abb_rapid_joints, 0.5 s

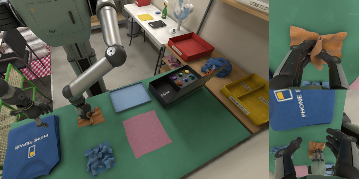R joints 92 52 -113 120 -71 -10 -24, 420 -255 158, 0 0 -100, -100 0 0, 69, tips 0 -45 145, 23 42 147, 0 42 147, -23 42 147. L joints 74 0 -114 83 -63 -13 80, 413 -55 23, 0 -2 -100, 7 100 -2, 1, tips 0 11 145, 23 -2 146, 0 -8 148, -23 1 146. Torso joints 835. Base. Camera 863 120 820, -55 21 -81, 36 93 0
T_ROB_R: MoveAbsJ [92.1,52.4,-112.9,120.2,-70.8,-9.7,-24.1], vmax, fine, tool0;
T_ROB_R: g_MoveTo 69.3;
T_ROB_R: Set_thumb [0.0,-44.5,145.0];
T_ROB_R: Set_index [23.0,42.4,146.5];
T_ROB_R: Set_middle [0.0,42.5,146.8];
T_ROB_R: Set_ring [-23.0,42.3,146.9];
T_ROB_L: MoveAbsJ [73.6,-0.4,-114.2,83.1,-63.3,-13.4,79.8], vmax, fine, tool0;
T_ROB_L: g_MoveTo 1.5;
T_ROB_L: Set_thumb [0.0,10.9,145.4];
T_ROB_L: Set_index [23.0,-2.3,145.8];
T_ROB_L: Set_middle [0.0,-8.2,148.2];
T_ROB_L: Set_ring [-23.0,1.4,145.7];
Set_torso [834.6];
Set_base [0.0,0.0,0.0];

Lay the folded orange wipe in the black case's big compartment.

T_ROB_R: g_MoveTo 69.8;
T_ROB_R: Set_thumb [0.0,-45.0,145.0];
T_ROB_R: Set_index [23.0,42.8,146.5];
T_ROB_R: Set_middle [0.0,42.8,146.8];
T_ROB_R: Set_ring [-23.0,42.7,146.9];
T_ROB_L: MoveAbsJ [75.1,0.3,-112.8,85.5,-65.1,-13.0,81.3], vmax, fine, tool0;
T_ROB_L: g_MoveTo 0.0;
T_ROB_L: Set_thumb [0.0,-2.1,139.6];
T_ROB_L: Set_index [23.0,1.8,144.1];
T_ROB_L: Set_middle [0.0,1.8,144.3];
T_ROB_L: Set_ring [-23.0,5.5,143.8];
